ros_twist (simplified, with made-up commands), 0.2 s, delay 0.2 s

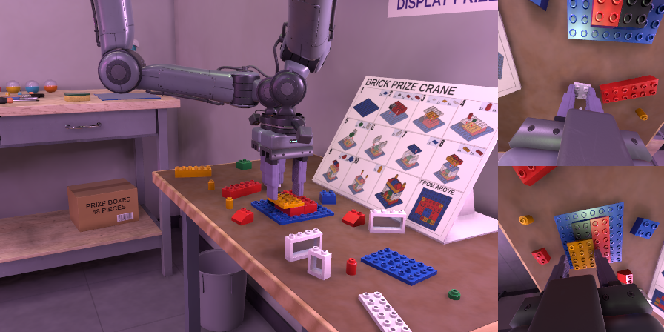R 383 -11 51, 0 0 -100, 96 28 0, 50. L 399 169 26, 0 0 -100, -99 -15 0, 24. Base. Camera 148 -866 332, 18 95 -25, 98 -18 1

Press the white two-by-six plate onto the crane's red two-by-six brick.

right_twist: {linear: {x: 0.019, y: -0.223, z: 0.012}, angular: {x: 0.00, y: -0.02, z: -1.11}}
right_gripper: {position: 0.087}
left_twist: {linear: {x: -0.022, y: -0.144, z: 0.077}, angular: {x: 0.00, y: -0.01, z: 0.12}}
left_gripper: {position: 0.015}
cmd_vel: {linear: {x: 0.000, y: 0.000}, angular: {z: 0.00}}
